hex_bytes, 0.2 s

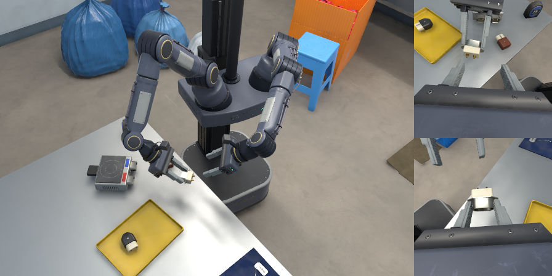R -69 1052 737, 72 67 -16, -22 1 -98, 41. L 26 1012 751, -76 65 10, 13 0 99, 70. Camera 1170, 2 76 65, 100 -2 0

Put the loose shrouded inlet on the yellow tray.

74EA2E7B76CF7FD8FDB7C85B7FC65F8008008005D1
